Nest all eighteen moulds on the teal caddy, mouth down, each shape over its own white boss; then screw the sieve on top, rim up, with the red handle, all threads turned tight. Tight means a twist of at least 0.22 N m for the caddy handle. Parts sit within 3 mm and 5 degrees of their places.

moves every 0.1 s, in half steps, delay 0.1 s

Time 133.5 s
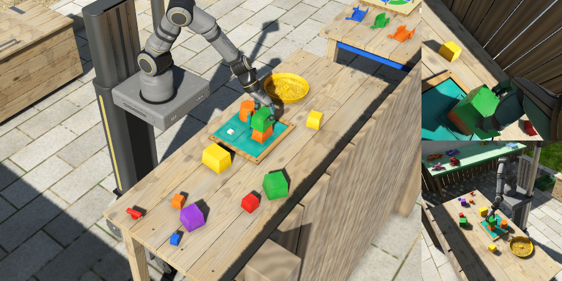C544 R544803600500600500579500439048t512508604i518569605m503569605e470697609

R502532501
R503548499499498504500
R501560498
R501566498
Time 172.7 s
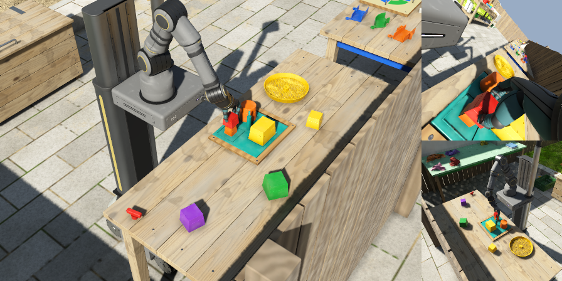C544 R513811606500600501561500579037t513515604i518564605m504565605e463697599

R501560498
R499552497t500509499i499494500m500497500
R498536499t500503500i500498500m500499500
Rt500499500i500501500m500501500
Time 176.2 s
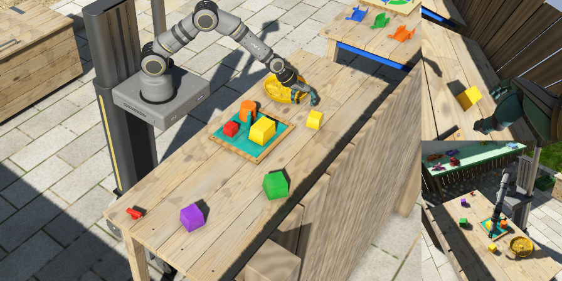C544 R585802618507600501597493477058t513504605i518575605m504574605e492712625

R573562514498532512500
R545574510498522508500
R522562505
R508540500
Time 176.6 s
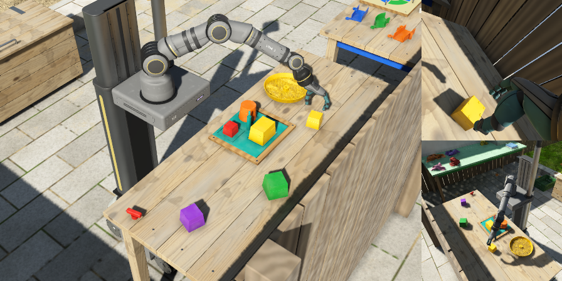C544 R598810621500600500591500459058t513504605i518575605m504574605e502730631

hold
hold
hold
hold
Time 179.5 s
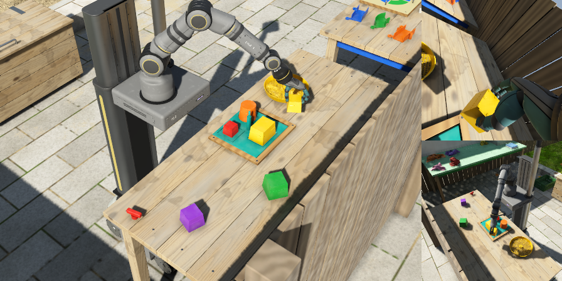C544 R573798616500600500600500495045t513510604i518567605m504568605e483705615

R383480481500446500500
R383480479500446500500
R383478479502446501500
R383478479502446501500
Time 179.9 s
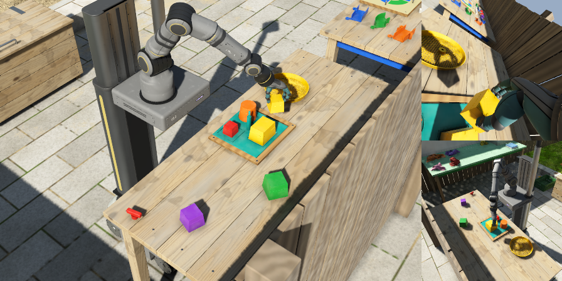C544 R554796613499600500597501524045t513510604i518567605m504568605e468701598

R384476477503446499500
R386476477503446499500e377536418
R384480477503446499500
R386488477501446498500
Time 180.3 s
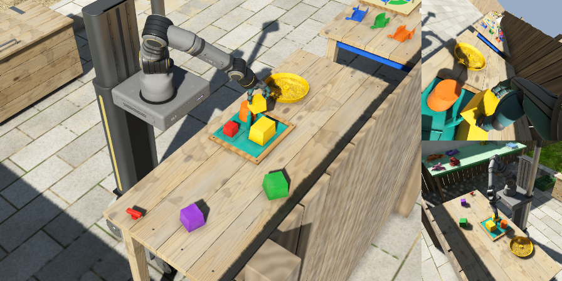C544 R536793610499600500586501551045t513510604i518567605m504568605e450703583

R390516477501450498500
R400546480501454498500
R427572486502466501500t502513499m500496500
R454582492502478501500
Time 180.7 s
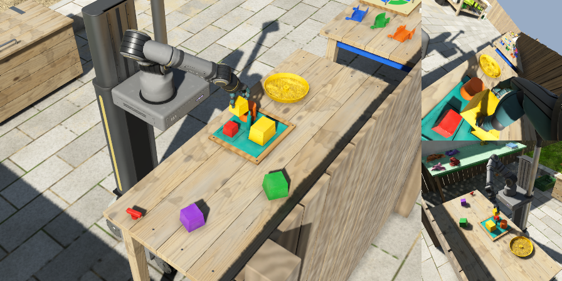C544 R518795606500600500569500573045t513510604i518567605m504568605e434711575

R478566495
R492542498
R498520499
hold
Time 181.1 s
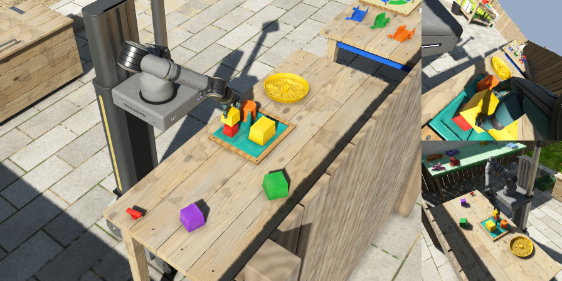C544 R513806605500600500561500579045t514510605i518567605m504568605e434717570

R500502500
hold
hold
R501504498499498497500
R500510500497496497500
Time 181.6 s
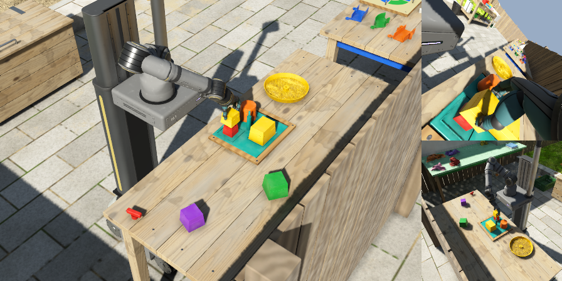C544 R512807605500600500561500579045t514510605i518567605m504568605e434717570

R499520502497496495500
R501530503497496495500
R500550500497496497500
R500564500
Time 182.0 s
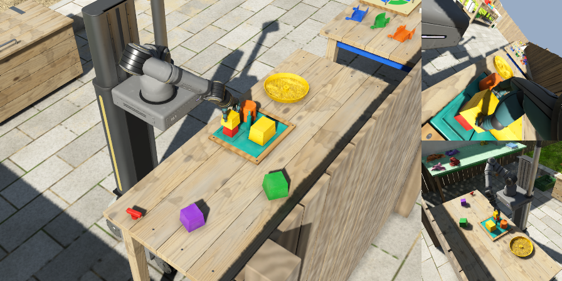C544 R513810606503600499560499580045t514510605i518567605m504568605e435718569

R500564500t500513498i499492499
R500554500t500510499i499494499m500497499
R500536500500500500500t500503500i500498500m500499500
Rt500499500i501500500m500501500
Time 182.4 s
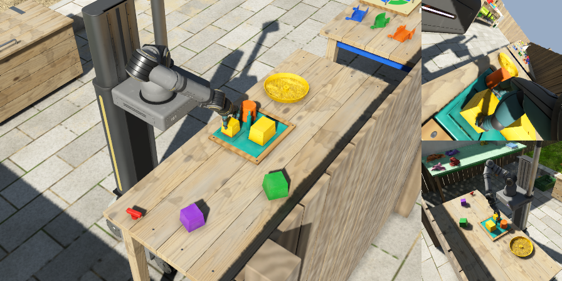C544 R513820606503600498559500581045t513510605i518568605m504568605e440722566

R501508498t500499500i501501500m500501500
Rt500498500i500502500m500502500
Rt500498500i500503500m500503500
Rt500497500i500503500m500503500
Rt500498500
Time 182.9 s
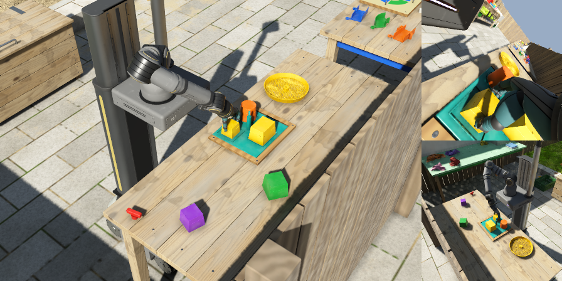C544 R513821606503600498559500581051t513507605i518571605m504571605e442724565

Rt500499500
hold
Ri499500500
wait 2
R499468497500502500500t500498500i500503500m500503500
R497440491500506500500
R488426465500518500500t499494500i500506500m500506500
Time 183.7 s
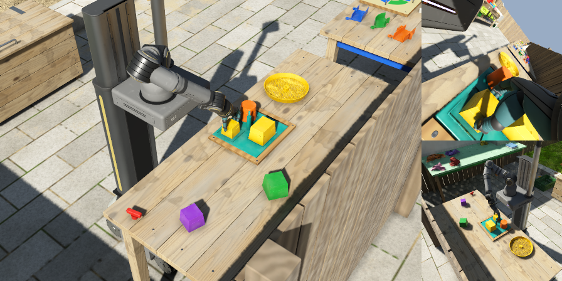C544 R513819605503600498559500581056t513505605i518573605m504573605e441723566

R479434439502530501500
R473456416502542501500
R471478405502548501500t500499500
R468492400502550501500
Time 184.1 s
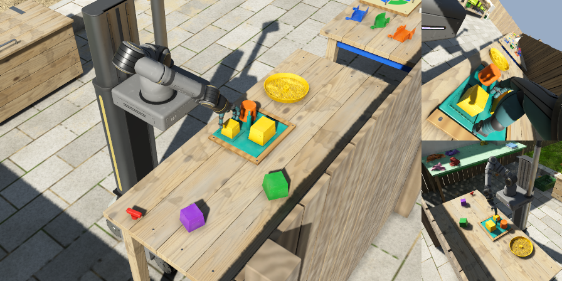C544 R510810596502600498572500570066t512500605i518578605m504578605e430718570

R469498398500550500500
R467500396500552500500
R467500396500552500500
R467502396500552500500
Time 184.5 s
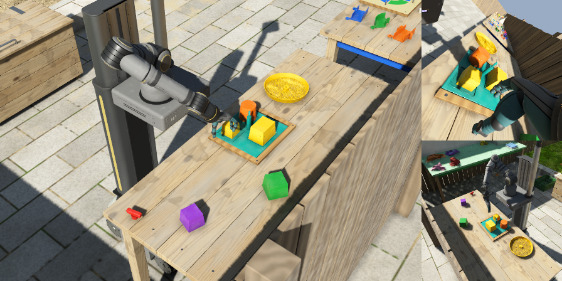C544 R505809580502600498588499547066t512500605i518578605m504578605e420716574

R469502398500552500500
R469502398502552501500
R469500398502552501500
R469500396500552500500
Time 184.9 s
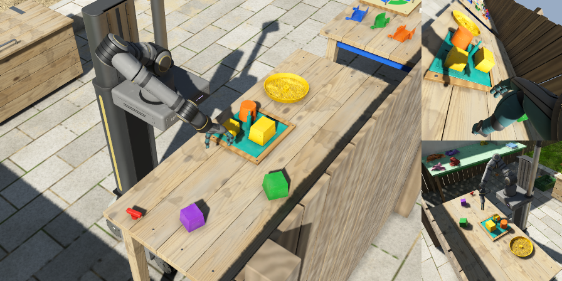C544 R500809564501600499598499520066t512500605i518578605m504578605e416716577

R469500398500552500500
R469500398500552500500
R467500398500552500500
R467500396500552500500
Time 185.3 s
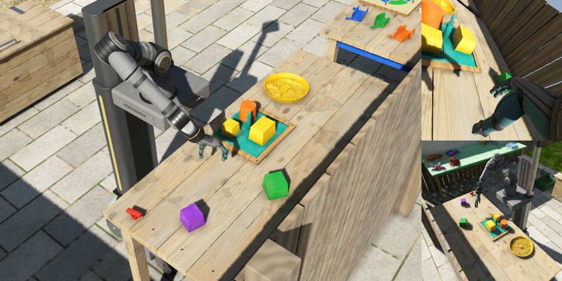C544 R495810548501600499600499492066t512500605i518578605m504578605e415715579

R469502398500552500500
R469502398500550500500
R469500398501550503500
R469500398499552502500
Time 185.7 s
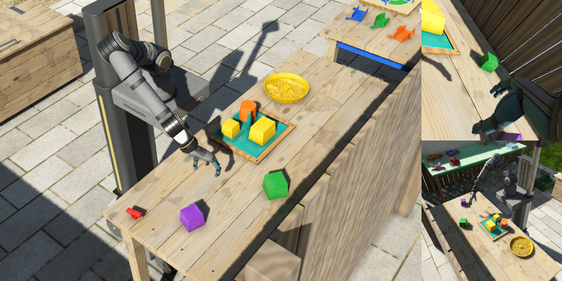C544 R489810532501600499593499464066t512500605i518578605m504578605e417714578

R469500398500552500500
R469500398500552500500
R469500396500552500500
R469500396500552500500
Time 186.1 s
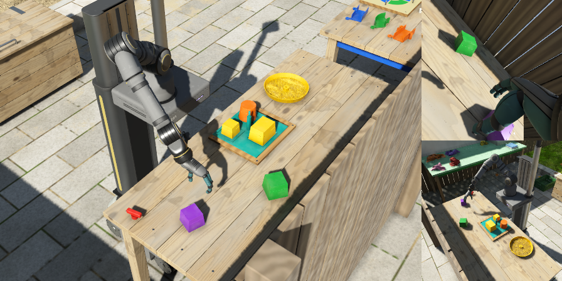C544 R484810515500600500580500439066t512500605i518578605m504578605e423713576

R470500399499550502500
R475508413499544502500
R480514429499536502500
R487516454
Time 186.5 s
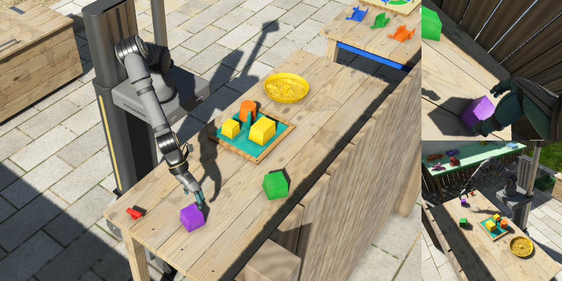C544 R480811500500600501561500421066t512500605i518578605m504578605e432714573

R493514477498512499500
hold
hold
hold
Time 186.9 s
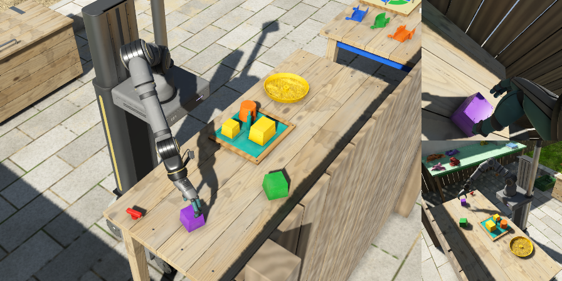C544 R478813496500600500555500416066t512500605i518578605m504578605e436716571

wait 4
R502500501
hold
hold
R500506500
R500516500502502501500
R501528498
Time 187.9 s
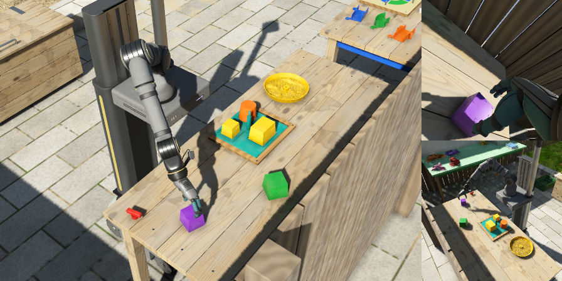C544 R479813496500600500555500416066t512500605i518578605m504578605e436716571

R503538499t500502500i500496500m500497500
R503542499t500508500i500491500m500492500
R500540500t500511500i500493500m500489500
R500530500i500494500m500495500
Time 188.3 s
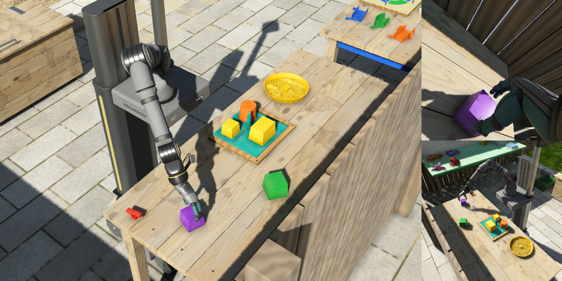C544 R479818496500600501554501416060t513502605i517575605m504575605e437719568

Rt500499500i500499500m499500500
Rt500504500i500496500m500499500
Rt501509500i500493500m500496500
Rt501513500i500491500
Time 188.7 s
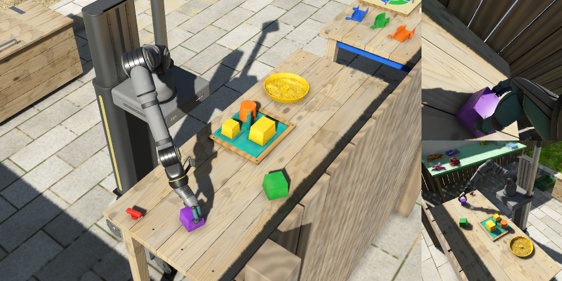C544 R479822496500600501554500416055t512505605i517572605m503572605e437721567

hold
R501498504t501513499m500495499
R507486519500492500500
R514474538500482500500i500491499
R520468563498468499500
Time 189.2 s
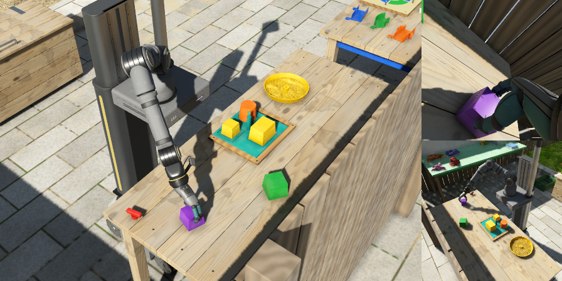C544 R479821497500600501556500417053t513506605i518571605m503571605e437721567

R527470584500458500500
R531476597500450500500
R533478602500448500500
R533480604500446500500
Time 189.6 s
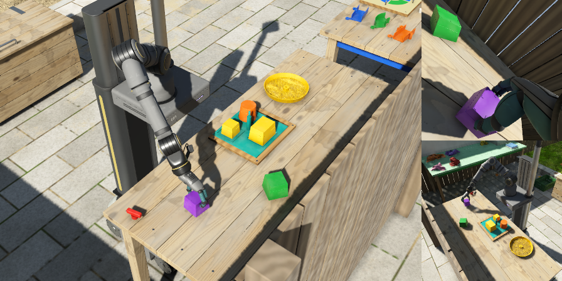C544 R483817510500600500573500431053t513505604i518570605m503571605e430716571

R533480604500446500500
R533480604500446500500
R535480605500446500500
R535480605502448501500
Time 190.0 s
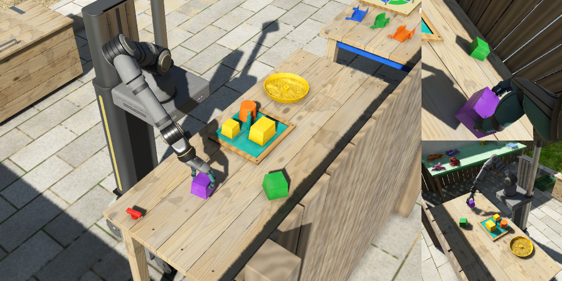C544 R488814527500600499589500455053t513505604i518570605m503571605e422715575

R535482605502448501500
R533482604502446501500
R533482604503446499500
R533482604501446498500
